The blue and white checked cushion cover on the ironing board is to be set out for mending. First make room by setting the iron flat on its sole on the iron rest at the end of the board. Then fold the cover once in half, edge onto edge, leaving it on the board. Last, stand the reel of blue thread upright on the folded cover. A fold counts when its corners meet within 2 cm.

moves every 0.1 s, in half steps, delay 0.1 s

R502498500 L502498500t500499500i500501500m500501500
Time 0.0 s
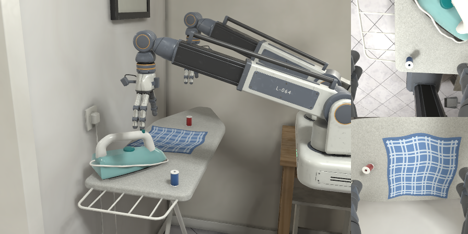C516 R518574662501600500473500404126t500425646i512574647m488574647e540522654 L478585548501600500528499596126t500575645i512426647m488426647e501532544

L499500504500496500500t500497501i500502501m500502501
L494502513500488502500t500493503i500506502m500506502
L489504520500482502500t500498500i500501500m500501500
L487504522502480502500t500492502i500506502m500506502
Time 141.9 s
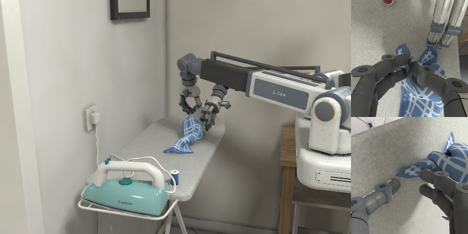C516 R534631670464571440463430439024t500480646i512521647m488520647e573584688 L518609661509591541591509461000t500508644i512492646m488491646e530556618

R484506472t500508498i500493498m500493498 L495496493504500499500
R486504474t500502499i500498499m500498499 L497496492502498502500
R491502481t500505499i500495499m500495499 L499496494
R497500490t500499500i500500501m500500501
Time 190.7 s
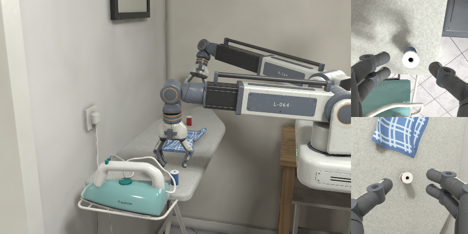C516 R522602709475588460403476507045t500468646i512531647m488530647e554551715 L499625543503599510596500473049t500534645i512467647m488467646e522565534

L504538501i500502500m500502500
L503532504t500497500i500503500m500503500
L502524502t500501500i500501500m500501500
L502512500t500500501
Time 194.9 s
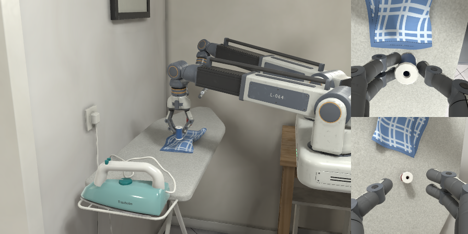C516 R522602709475588460403476507045t500468646i512531647m488530647e554551715 L505617619503599509596499473021t500518645i512481647m488479646e523558595

L510496606
L508496604
L510498602
L508504588
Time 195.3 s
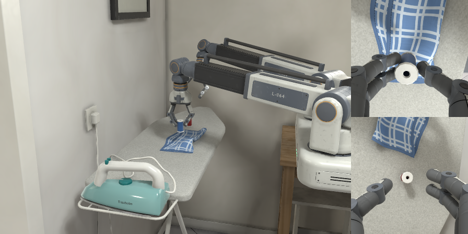C516 R522602709475588460403476507045t500468646i512531647m488530647e554551715 L507617642503599510596500473021t500518645i512481647m488479646e523558615

L507512570
L505522550
L505532536
L503534524
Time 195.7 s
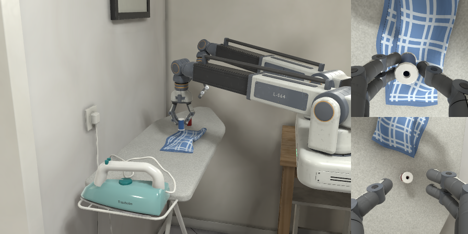C516 R522602709475588460403476507045t500468646i512531647m488530647e554551715 L508622657503599510596500473021t500518645i512481647m488479646e523562632

L502528516
L503514508
hold
hold
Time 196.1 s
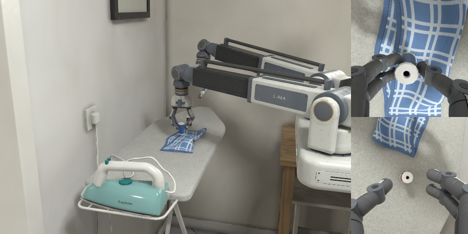C516 R522602709475588460403476507045t500468646i512531647m488530647e554551715 L508627659503599510596500473021t500518645i512481647m488479646e523566634

hold
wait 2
L501504496
L503512496
L506516497
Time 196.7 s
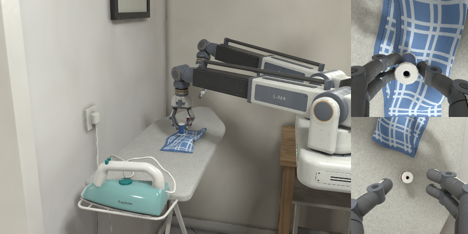C516 R522602709475588460403476507045t500468646i512531647m488530647e554551715 L508628659503599510596500473021t500518645i512481647m488479646e523567633

L506516497
L504514497
L504512497t500494498i500505498m500507498
L504508497t500498499i500502499m500502499
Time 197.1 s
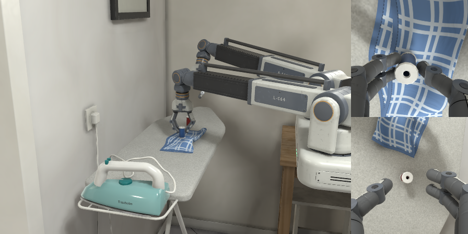C516 R522602709475588460403476507045t500468646i512531647m488530647e554551715 L509631659503599510596500473021t500518645i512481647m488479646e524570633

Lt500501500i500499500m500499500
Lt500502500i500498500m500498500
Lt500503500i500496500m500496500
Lt500504500i500495500m500495500
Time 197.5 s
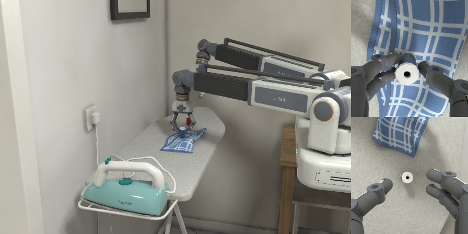C516 R522602709475588460403476507045t500468646i512531647m488530647e554551715 L509632659503599510596500473025t500520646i512479646m488478646e524571633

Lt500512500i500490500m500490500
Lt500510500m500494500
Lm500496500
hold
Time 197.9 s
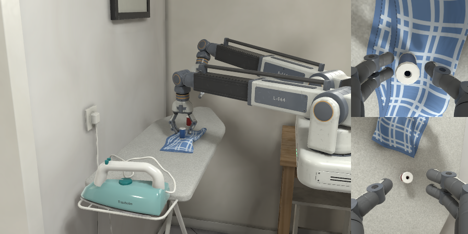C516 R522602709475588460403476507045t500468646i512531647m488530647e554551715 L509632659503599510596500473044t500531646i512470646m488470647e524571633

hold
hold
L501478496t500502500i500498500m500498500
L501458494t500504500i500496500m500496500
L501444490m500496500
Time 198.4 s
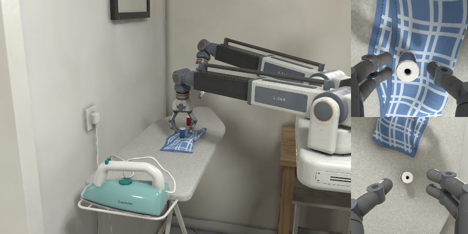C516 R522602709475588460403476507045t500468646i512531647m488530647e554551715 L509628658503599510596500473048t500533646i512468646m488468647e524568633

L504438483t500503500i500497500m500496500
L514436468t500503500i500497500m500496500
L525440448t500504500i500496500m500496500
L537448428t500504500i500496500
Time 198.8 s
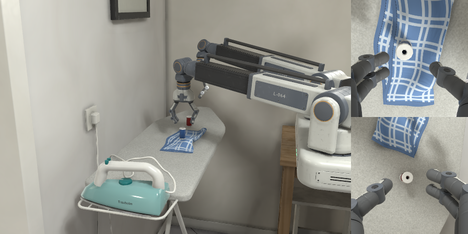C516 R522602709475588460403476507045t500468646i512531647m488530647e554551715 L511618654503599510596500473055t500537646i512465646m488464647e525560630

L543450417t500504500i500496500m500497500
L547452411t500503500i500496500m500497500
L547452413t500504500i500496500m500496500
L544454419
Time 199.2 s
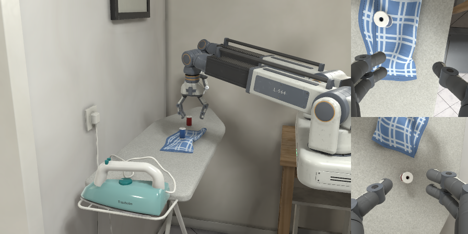C516 R522602709475588460403476507045t500468646i512531647m488530647e554551715 L521606635502599511596501473064t500541646i512460646m488460647e537549610

L539460428t500503500i500497500m500497500
L529470446
L519480463i500499500
L510490483
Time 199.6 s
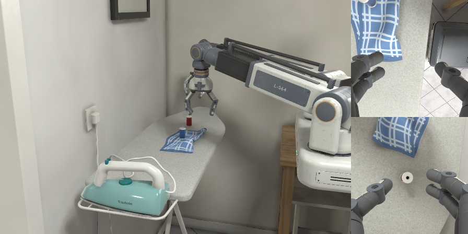C516 R522602709475588460403476507045t500468646i512531647m488530647e554551715 L527600623502599511596500473069t500544646i512457646m488458647e543545599

hold
L502496498
hold
hold
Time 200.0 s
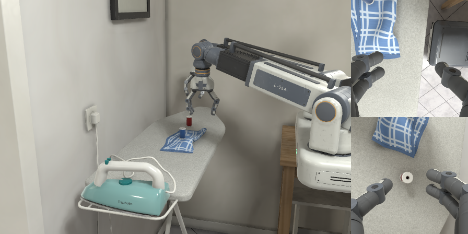C516 R522602709475588460403476507045t500468646i512531647m488530647e554551715 L528600622503599510596500473069t500544646i512457646m488458647e543544599

hold
hold
hold
hold
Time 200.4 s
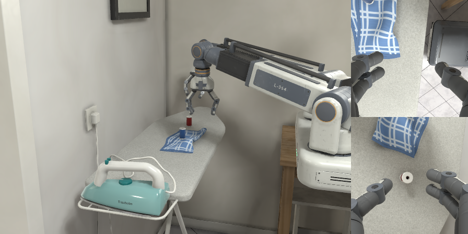C516 R522602709475588460403476507045t500468646i512531647m488530647e554551715 L528600622503599510596500473069t500544646i512457646m488458647e543544599

done
